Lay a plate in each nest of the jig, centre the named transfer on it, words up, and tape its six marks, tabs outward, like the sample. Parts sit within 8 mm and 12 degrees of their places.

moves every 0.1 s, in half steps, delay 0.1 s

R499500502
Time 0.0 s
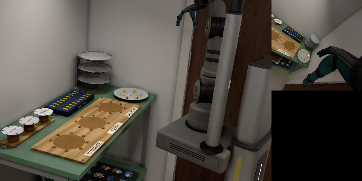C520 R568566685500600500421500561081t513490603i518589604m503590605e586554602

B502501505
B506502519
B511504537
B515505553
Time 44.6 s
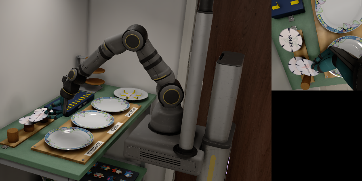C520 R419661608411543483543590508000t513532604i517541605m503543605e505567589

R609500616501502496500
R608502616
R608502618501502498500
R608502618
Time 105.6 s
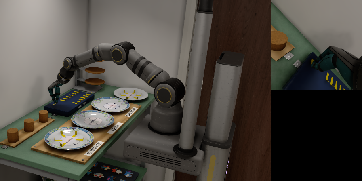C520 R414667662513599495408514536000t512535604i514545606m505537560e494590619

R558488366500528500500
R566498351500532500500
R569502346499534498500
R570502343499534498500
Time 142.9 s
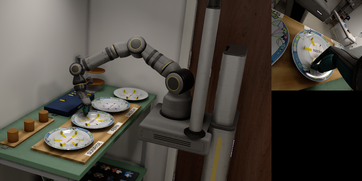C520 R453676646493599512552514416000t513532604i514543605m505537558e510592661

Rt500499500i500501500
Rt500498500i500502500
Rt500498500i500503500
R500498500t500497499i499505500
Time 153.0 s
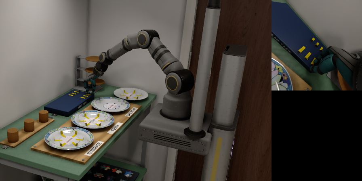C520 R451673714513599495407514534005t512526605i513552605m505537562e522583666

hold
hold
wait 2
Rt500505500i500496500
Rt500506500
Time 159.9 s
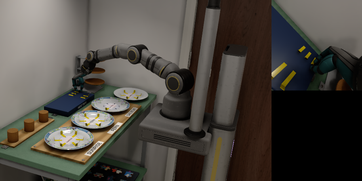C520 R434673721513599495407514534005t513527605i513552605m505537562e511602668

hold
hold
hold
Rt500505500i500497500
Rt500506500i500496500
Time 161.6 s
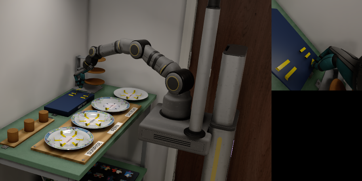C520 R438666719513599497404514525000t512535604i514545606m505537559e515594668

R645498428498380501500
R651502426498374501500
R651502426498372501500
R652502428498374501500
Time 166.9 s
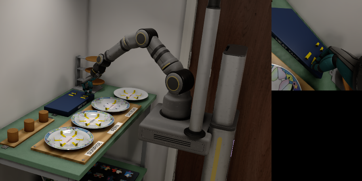C520 R449673707513599495407514534000t513532605i514543605m505537562e520580662

R502476499500502500500i500496499
R505456494500512500500
R511446486500530500500
R520454475499562498500
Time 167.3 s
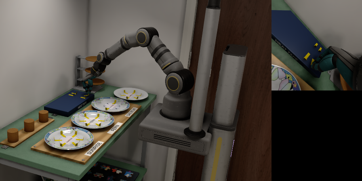C520 R449669707513599495408514537000t513533605i514543605m505537559e520579661

R528474467499596498500
R534490461499622498500
R534496461500636500500e432510341
R535494464502642501500
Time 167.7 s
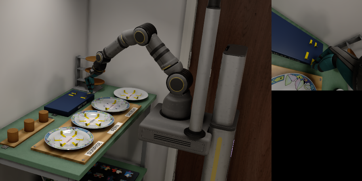C520 R453666701511599488434516574000t513533605i514543605m505537559e517573647

R533492465504644501500
R532492466506644500500
R531494464506644498500
R531496464504644499500
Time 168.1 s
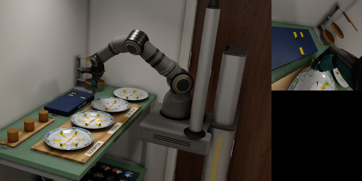C520 R458666696500599484501516599000t513533605i514543605m505537559e507579626

R533500463503644497500
R534502461501644498500
R536504458501644498500
R536504454501642498500
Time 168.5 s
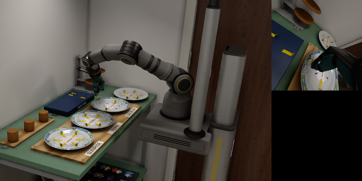C520 R462665690490599489567515572000t513533605i514543605m505537559e501589619

R536506454499634498500
R532524461499608498500
R525542472498576499500
R512552484498544499500
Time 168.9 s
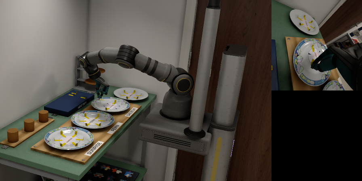C520 R468667684486599498598514516000t513533605i514543605m505537559e499594621

R500546492
R493536496
R489526497
R491516498
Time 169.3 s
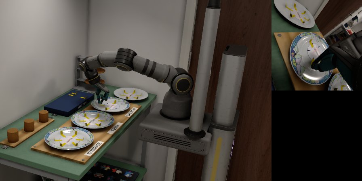C520 R468674683486599500599514502000t513533605i514543605m505537559e497598623

hold
hold
hold
hold
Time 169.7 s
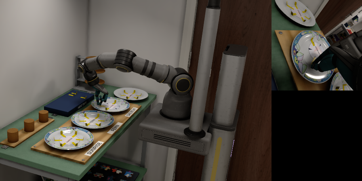C520 R467676682486599499599514502000t513533605i514543605m505537559e497599624

hold
R501500502
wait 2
R501498502t500502499i500498499
Rt500501500i500501500
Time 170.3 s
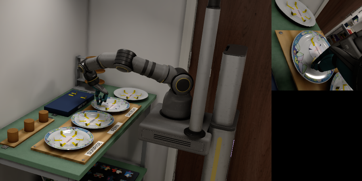C520 R467676682486599499599514502000t513533605i514543605m505537559e497599624

Rt500499500
R501498502t500499500i499503501
Rt500498500i499504501
R501498502t500498500i499505501
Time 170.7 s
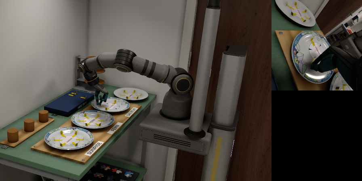C520 R467675682486599499599514502000t512530605i514543605m505537559e497599624

R501488502t500494500i498512501m500500501
R499474502500498500500t501496499i499511500m500500502
R494454508500488500500t501498499i499509500m500500503
R484440515500472500500i500503499
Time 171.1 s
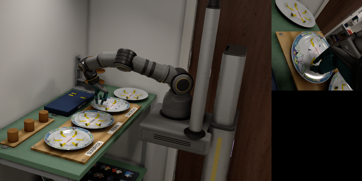C520 R467673683486599499599514503005t513526605i513551607m505537560e497599624

R467448531500438500500i500500499e503488497
R451466546500404500500e501496496
R439484556500378500500
R436494559500364500500
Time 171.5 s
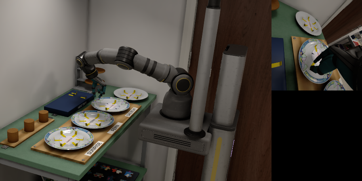C520 R462666687487599495593514533005t513527604i513552605m505537562e498596624

R437496556500356500500
R439498556502354501500
R441498553502352501500
R442498551502352501500
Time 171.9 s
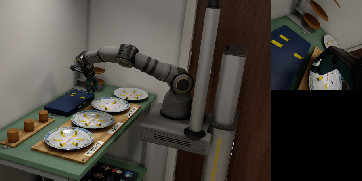C520 R453666695494599487547515587005t513527604i513552605m505537562e499594624

R444498550502354501500
R442498551501354502500
R440498551501354502500
R435496555501354504500
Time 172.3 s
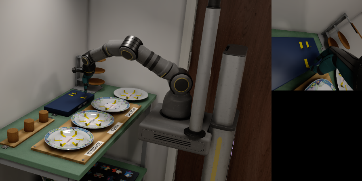C520 R445666702505599485475516596005t513527604i513552605m505537562e502587631

R434494557501358504500
R434494559502368506500
R448508551500398506500
R464526540500430506500
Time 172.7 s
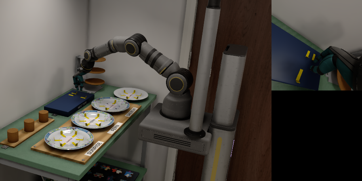C520 R435667710514599492418516555005t513527604i513552605m505537562e507587652

R480538523
R491540511499482504500
R497528503
hold
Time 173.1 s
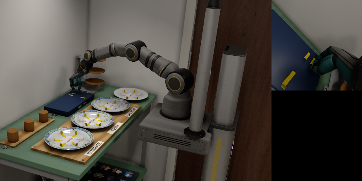C520 R431672714513599495407514535005t513527604i513552605m505537562e509598663

hold
hold
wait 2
Rt500504500i501495500
hold
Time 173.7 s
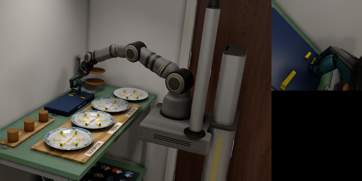C520 R431673714513599495407514535005t513527604i513552605m505537562e509598663

Ri500495500
Rt499504500i500495500
Ri500495500
Rt500504500
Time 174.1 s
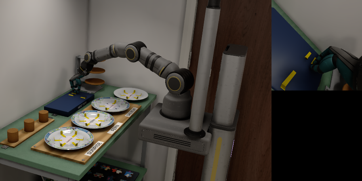C520 R431673714513599495407514535000t513531604i513546606m505537562e509598663

R500494500t500504500
R500486500t501502499i501496498
R506468498500498500500t501503499i501495499m500500498
R515450495t500504498i501494498m500500497
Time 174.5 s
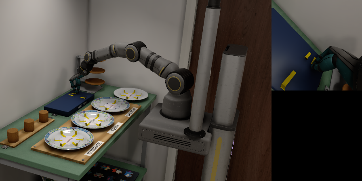C520 R431672714513599495407514535000t513533605i514544606m505537562e509598663

R542446486500492500500t500505499i500497499
R579460470500486500500m500500498
R614480454499480498500
R637494441499476498500e589386482
